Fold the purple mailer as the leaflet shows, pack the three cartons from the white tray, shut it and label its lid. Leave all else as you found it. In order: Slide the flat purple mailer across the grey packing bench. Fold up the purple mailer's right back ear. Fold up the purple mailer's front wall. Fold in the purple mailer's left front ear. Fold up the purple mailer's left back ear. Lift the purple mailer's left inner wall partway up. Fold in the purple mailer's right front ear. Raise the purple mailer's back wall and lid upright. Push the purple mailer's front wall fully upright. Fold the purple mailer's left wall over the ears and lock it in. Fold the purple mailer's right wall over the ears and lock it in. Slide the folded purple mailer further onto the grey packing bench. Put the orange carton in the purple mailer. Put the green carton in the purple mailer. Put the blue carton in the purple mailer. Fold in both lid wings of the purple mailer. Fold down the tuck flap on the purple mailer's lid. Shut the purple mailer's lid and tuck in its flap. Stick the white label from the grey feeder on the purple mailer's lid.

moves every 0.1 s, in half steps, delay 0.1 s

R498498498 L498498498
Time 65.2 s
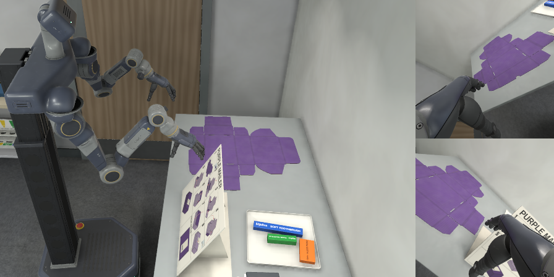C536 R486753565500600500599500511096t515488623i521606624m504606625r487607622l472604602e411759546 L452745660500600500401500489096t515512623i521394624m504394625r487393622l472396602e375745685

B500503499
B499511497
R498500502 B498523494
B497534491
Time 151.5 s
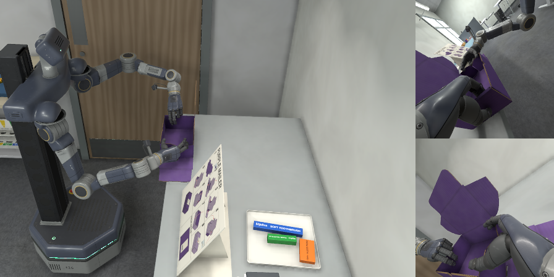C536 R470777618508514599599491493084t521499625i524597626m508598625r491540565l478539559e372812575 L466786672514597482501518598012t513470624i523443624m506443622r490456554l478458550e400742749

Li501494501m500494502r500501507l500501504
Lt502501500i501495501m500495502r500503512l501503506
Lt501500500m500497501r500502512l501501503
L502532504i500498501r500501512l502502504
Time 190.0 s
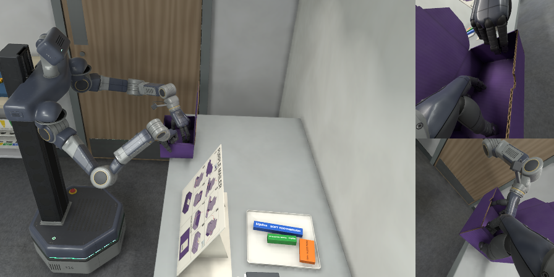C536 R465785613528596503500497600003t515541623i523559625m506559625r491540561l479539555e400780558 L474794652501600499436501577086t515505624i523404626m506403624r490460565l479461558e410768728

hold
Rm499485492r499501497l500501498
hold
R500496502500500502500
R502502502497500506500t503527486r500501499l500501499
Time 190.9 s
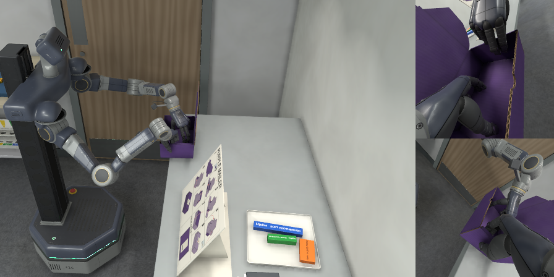C536 R465785613522598503499497600003t515541623i523559625m506559625r490542556l478542551e402778559 L474794652501600499436501577086t515504624i523404626m506402624r490460565l479461558e410768728

R502526498513500511500
R502528498509500509500
Rt505528486
hold
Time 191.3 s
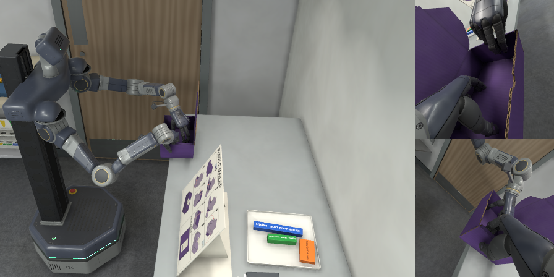C536 R465785613516598513499487599003t514540623i523558625m506559624r490544556l478542551e401779560 L474794652501600500436501577086t514504624i523404625m506402624r490460565l479461558e410768728

hold
R502532500499500508500t504523490i499489495m500489495
R504536502499500510500t503518492i499491496m500491496
R504538502499500512500t503515494i499493497m500493497
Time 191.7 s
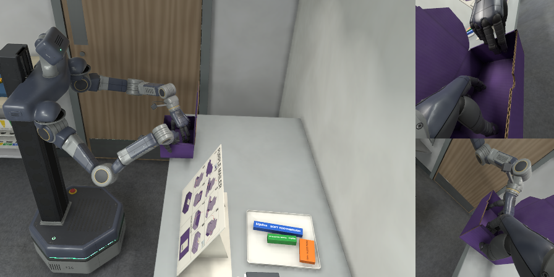C536 R465785613516598513499487599003t514540623i523559625m506559624r490544556l478542551e401779560 L474794652501600500436501577086t514504624i523404625m506402624r490460565l479461558e410768728

R504540504t502513496i499494498m499494498
Rt502512496i499495498
R502540502t502511497m500496499
Rt502511497i499496499
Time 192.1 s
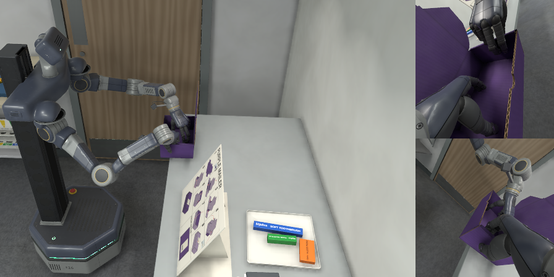C536 R465786614515598513498487599005t514538623i523558625m506558624r490544555l478542551e402779560 L474794652501600500436501577086t514503624i523404625m506402624r490460565l479461558e410768727

R502540500497502512500t502510497i500497499
R502538500
Rt502510497m500497499
R502534500499500510500t501507498i499498499m500498499
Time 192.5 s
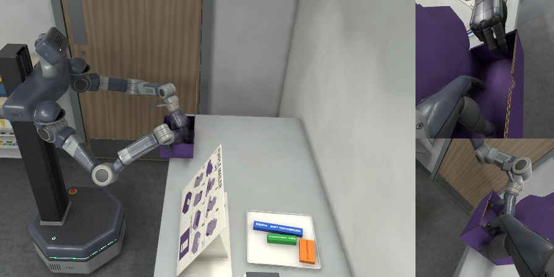C536 R465786614515598513499487599005t514537624i524558625m506558624r490544555l478542551e402779561 L474794652501600500436501577086t514503624i523404625m506402624r490460565l479461558e410768727

R502520500505500511500t500503500i500499500m500499500
R502504500509500509500t500499500i500501500m500501500
R502494500t500498500i500502500m500502500
R500488500t500497500i500504500m500504500
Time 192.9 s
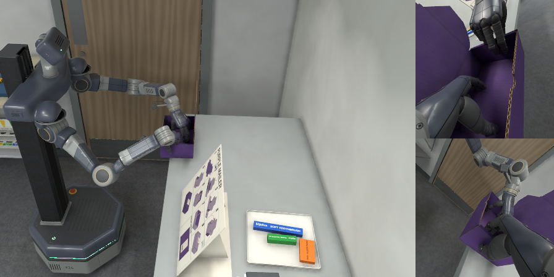C536 R465786614512598517499483599008t514536624i524559625m507559625r490544556l478542551e402779561 L474794652501600499436501577086t515504624i524404626m506403624r490460565l479461558e410768728

R498488502
Rt500498500i500501500m500502500
Rt501497500i500501500m500501500r500498503l500498504
Rr500499503l500499503
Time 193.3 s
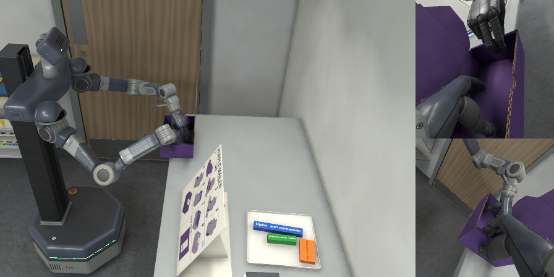C536 R465784614511598517499483599014t514533624i524562625m507562625r490543556l478542551e403778561 L474794652501600499436501577086t515505624i524404626m506403624r490460565l479461558e410768728

R500502500r500498506l501498506
Ri500501501r500499503l501499504
Rm500501501l500500503
R500502500r500498503l500500502
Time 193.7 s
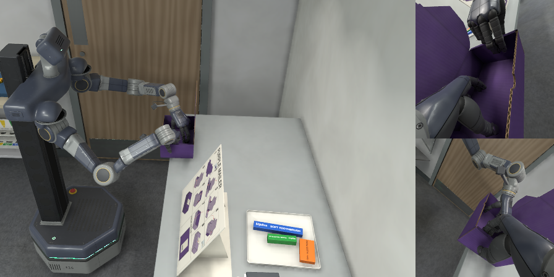C536 R465784614511598517499483599017t515531624i524563625m507563625r490541561l479539557e402778561 L474794652501600499436501577086t515505624i524404626m506403624r490460565l479461558e410768728

Rm500501500
Rr500499503
R500502502r500500502l501500501
hold
Rt500505500i500494500m500495500r500501501 L497514506
L497490506
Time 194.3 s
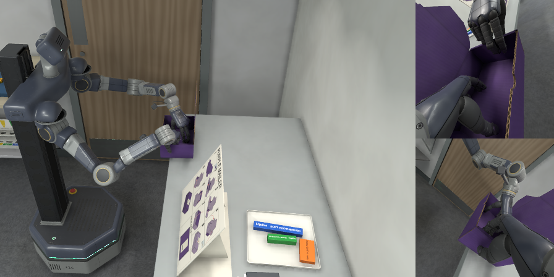C536 R465784614511598517499483599018t515531624i524563626m507564625r490539565l479539559e402778561 L474794652501600499436501577086t515505624i524404626m506403624r490460565l479461558e410768728

Rt500505500i500493499m500495500 L495464506500508500500t500494501i500505500m500504501
Rt500505500i500493499m500495500 L494438503496520496500t500490501i500507500m500506500r500499498l500500498
Rt500499500i500499500m500495500 L492430503497530494500t500487501i500508500m500507500r500500497e508468503
Rt500502500i500499500m500499500 L491432505497532494500t500499500i500502500m500503500r500500501l500500502e510464501
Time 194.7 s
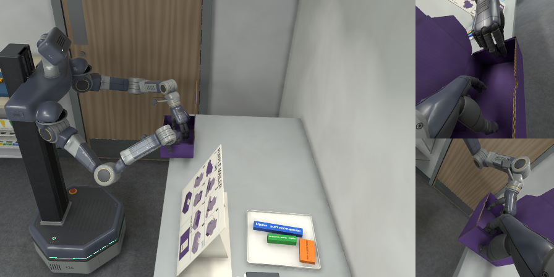C536 R466784614511598517499483599008t515535625i524557626m507558625r490540566l479539559e402778561 L474787652502600499442502581077t515499625i523408626m506406625r490460565l479461558e411765728

Rt501507498i499497499m499499499 L491436515495532493500t500494499i500508500m500509500
Rt501512496i499495498m499498498r500500497l500500498 L488444525495532493500t500492499i500511500m500512500
Rt501514495i498493497m499495497 L483454537495532493500i500511500m500512500
Rr500500497l501500497 L480464546495532493500t500489500i500512500m500512500
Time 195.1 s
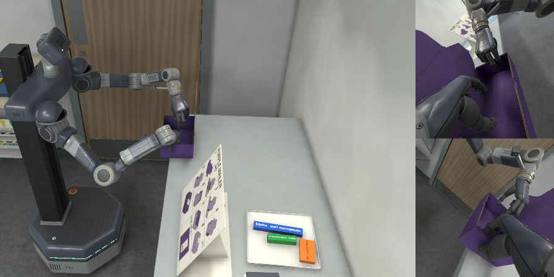C536 R465784614511598517499483599006t515536625i524557626m506557625r490540565l479539559e402778561 L472773655506600494464508593058t515490624i523417626m506416625r490460566l479461560e412759729

Rm500495498r500500497 L479478552497530494500t500490500i500512500m500512500
Rl501501498 L485492535498518496500t500491500i500513500m500512500
Ri499493498r500500497l500500498 Lt500491500i500506500m500510500
Lt500491500i500505500m500505500
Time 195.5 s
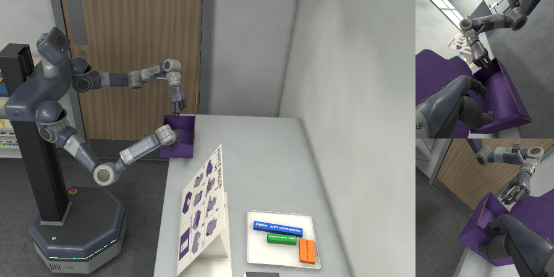C536 R465784614511598517499483599005t515536624i523556625m506557625r490540561l479540556e402778561 L469768665510599490484512598031t515478624i524432626m506431625r490460566l479461560e409760734

Rr500500497l500500498 L498498500500500500500t500500499m500501500
Lt500501500m500501500
Rl500501498 L493500513498508498500t500499500i500502500
Rr499501498l500501498 L483504529498518498500t501493499i500503499m500503499r500500499l500500499
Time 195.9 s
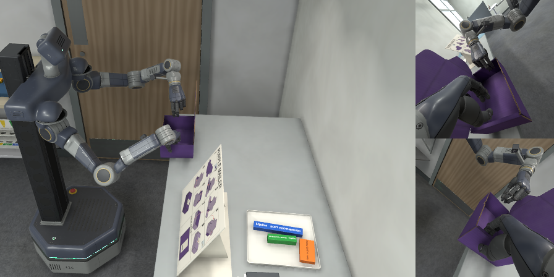C536 R465784614511598517499483599005t515536624i524556626m506557625r491540558l479540553e402778561 L469768665510599490484512598022t515473624i524437626m506436625r490460566l479461560e409760734

L482520539498520498500t500499500i500501500m500501500l500501500
L485538537498518496500t500499500r500500501
Rr500502499l500501499 L490550525498512498500t500497499i500502499m500502499r499500500l501500499
L495554510t500501501i500499500m500500501r500500501l501500500
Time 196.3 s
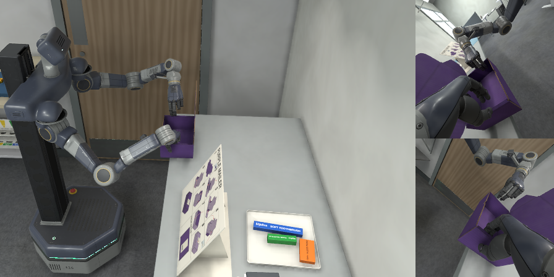C536 R465784614511598517499483599005t515536624i524556626m506557625r490541557l478541552e402778561 L466772672510599487498514599017t515470624i524439626m506438625r490460565l478461560e406764737

L498548500t500497500i500501500m500502500r500500499l500500499
L498536500t500494499i500502499m500503499r500500498l500499498e490516503
L498528500t500499500i500499500m500499500r500500501l500500501
L498524500496500500500r500500501l500500501
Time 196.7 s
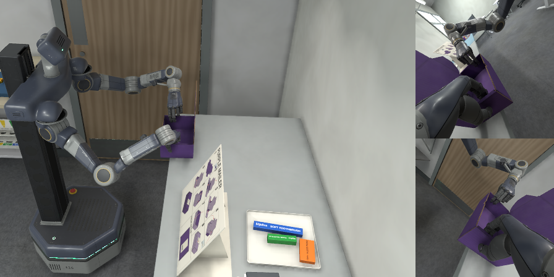C536 R465784614511598517499483599005t515536624i524556626m506557625r490542556l478542551e402778561 L465783673510599486500514599012t515467624i524440625m506440625r490460565l479461559e403770737

L498520500
L498522500
L498528502r500500502
L498532502
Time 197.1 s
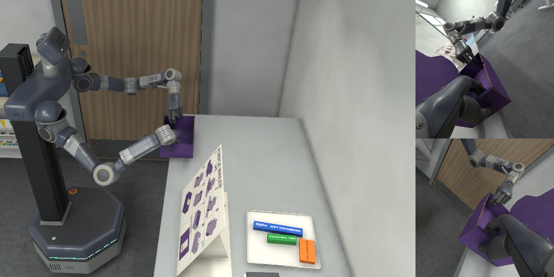C536 R465784614511598517499483599005t515536624i524556626m506557625r490542556l478542551e402778561 L465785673512598483500517599015t515468624i524438625m506438625r490459563l478461559e402773737

L498536502
L496538504r500500505
L496538504
Rt501511497 Lr499500506
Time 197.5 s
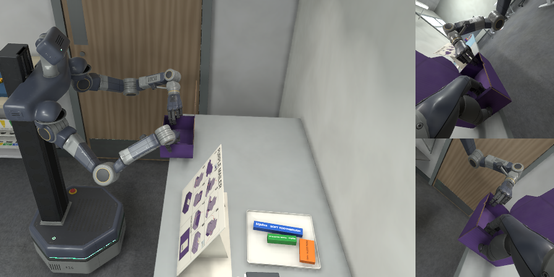C536 R465784614511598517499483599005t515536624i524556626m506557625r490542556l478542551e402778561 L466786672514598483501517599016t515469624i524438625m506438625r490458561l478461559e401774737

Lr499501507
hold
L496538504r500501508
hold
Lr500502509
hold
R500498500 Lr500502510
R500496500 Lr501502510
Lr501502511
Lr501501511
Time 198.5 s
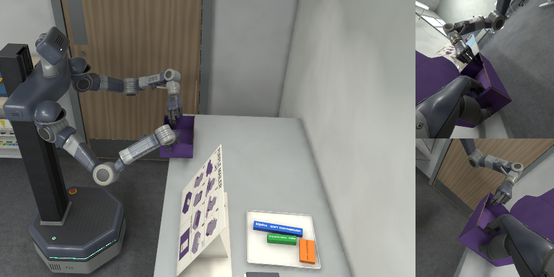C536 R465784614511598517499483599005t515537624i524557626m506557625r490542556l478542551e402778561 L466786673514597483501517598016t515468624i524438625m506438625r490460563l478461560e401774737

Lr500501512
Lr500501512
Rt501513496i498491497m500493497 L496534502
L496518502501500510500r500500512
Rt501514495 L496504500499500508500t500496500i500505500m500505500r500499505
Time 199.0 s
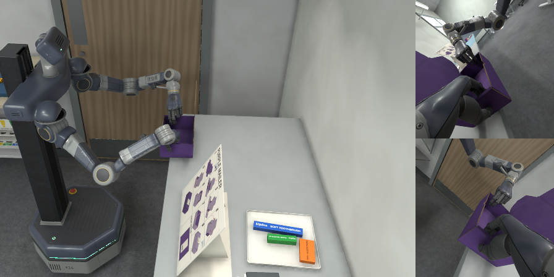C536 R465784614511598517499483599005t515537624i524556626m506557625r490542556l478542551e402778561 L466785673514598483501517599016t515468624i524438625m506438625r491462565l478461560e401774737

L498498498r499498499
L498494498t500496500i500505500m500505500r499498497
Rm499494497 L498494498500500504500t500496500i500505500m500506500
R500498502 L500494500t500501500i500505500m500501500r500499499
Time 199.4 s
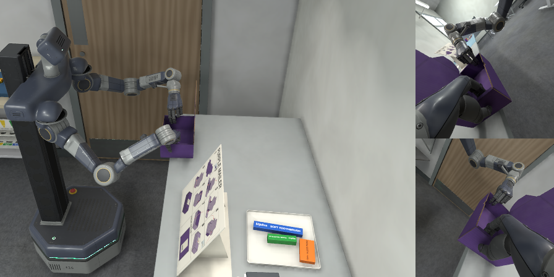C536 R466784614511598517500483599005t515536624i523556626m507557625r490542556l478542551e402778561 L466784673511598483500517598009t515466624i524442626m506442626r490461567l478461560e402773737

R512498503 L512496503t500495498i499502499m500502498r500499499
R530498505 L530498505t501489496i499503498m499504497r500500497l501500498
R552500507 L554500507t501484494i499505497m499506496r500500497
R565500510500502500500 L568500508500502500500t501486495r500500497l501499497e537454467
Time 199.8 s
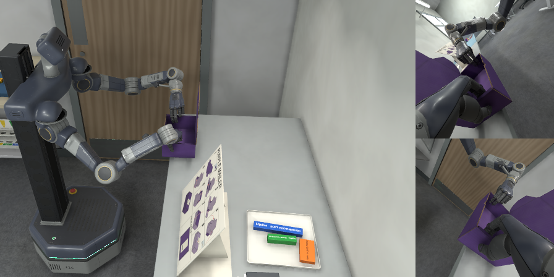C536 R470784614510598517499483599005t515536624i523556626m507557625r490542556l478542551e406774564 L471784674510598483500518598006t515465624i524444625m506443625r490460565l479461559e406769734

R569500510 L572500509t501487496i499506498m500506497r500500497e542446460
R565500510500502498500 L568498508r500500497l501500498e538446453
R547498508 L550498507500500498500r500500497l500500498
R528498507t500509497i499495498m500496498 L528498503t501492498i499504499m500504499r500500499
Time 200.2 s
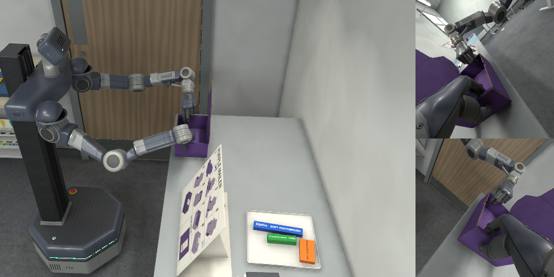C536 R484784616510598517501483599005t515536624i523556626m507556625r490542556l478542551e412764570 L485784675509598482501518598005t515464624i524444625m506444625r490460562l479460556e413760727

R510498503t500502500i500499500m500499500 L510498501t500498500i500501500m500501500r500500501l500500501
Rt500499500i500501500m500501500 Lt500501500i500499500m500499500
Rt500498500i500503500m500503500 Lt500502500i500497500m500497500
Rt500497500i500504500m500504500 Lt500503499i500496499m500496499
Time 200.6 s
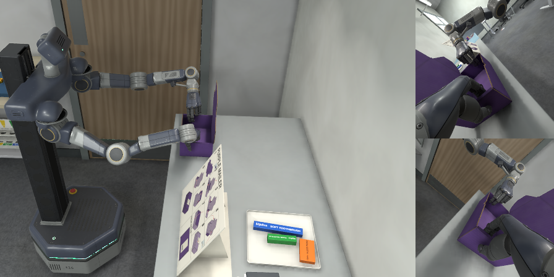C536 R488784617511598517501483599007t515534625i524556626m507557625r490542556l478542551e414760573 L489784676510598482501518598007t515466624i524443626m507443625r490460562l479460556e415756723

Rt500496500i500507500m500506500r500500501l500500501 Lt500505500i500493500m500494500r500500501
Rt500490500i500511500m500510500r500500503l500498504 Lt500509500i500490500m500490500r500500502l500500502
Rt501492500r500499504l500499503 Lt500507500
Rr500498507l501498505 Li500495500r500500502
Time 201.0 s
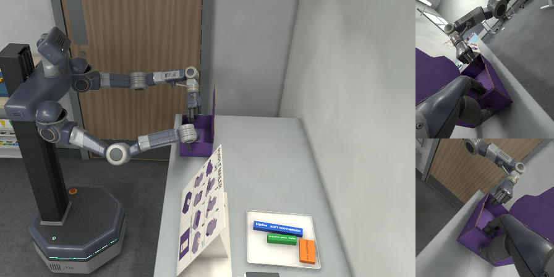C536 R488784617511598517501483599020t514529625i523564626m507564625r490542557l478541552e414760573 L489784676510598483501517598020t515471624i524436625m507436625r490460563l479460557e415757724

Rt500499499r500500504l500500503 Lr500500502l500500502
Rr500500504l500500503
Rr500500502l500500502
hold
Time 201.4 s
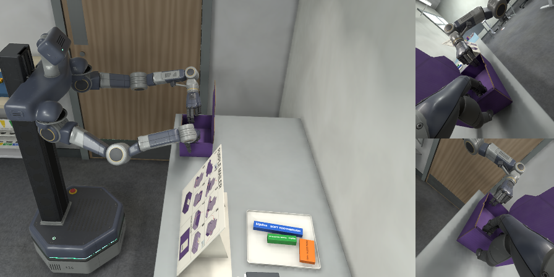C536 R488784617511598517501483599030t515524624i523569626m507569625r490541564l478540557e414760573 L489784676510598483501517598029t515475624i524431625m507431625r490460566l478460559e415757724

Rr500500502
R498492500r500499501l501500501 L498492500
R498472500r500499501 L498472500
R496452502 L498450498
R496438502 L496436498
